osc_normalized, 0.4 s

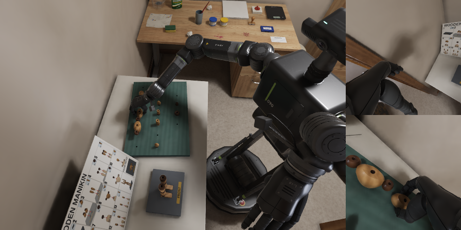R 558 -443 37, 5 -3 -100, 91 -41 5, 31, tips 15 22 124, 24 68 125, 6 68 125, -10 40 64, -21 39 58. L 434 263 527, 0 0 -100, -87 -50 0, 96, tips 15 12 123, 21 -106 124, 4 -106 125, -13 -107 122, -28 -104 102. Base. Camera 649 271 1050, -22 -51 -83, -91 41 -1

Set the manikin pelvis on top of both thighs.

[-0.003, -0.002, 0.049, 0.000, 0.000, 0.000, 0.68, 0.000, 0.015, -0.004, -0.001, -0.015, -0.003, 0.001, -0.018, -0.008, 0.000, -0.001, -0.018, 0.004, 0.000, -0.014, 0.000, 0.000, 0.000, 0.000, 0.000, 0.000, -1.00, 0.000, 0.000, 0.000, 0.000, 0.000, 0.000, 0.000, 0.000, 0.000, 0.000, 0.000, 0.000, 0.000, 0.000, 0.000, 0.000, 0.000, 0.000]
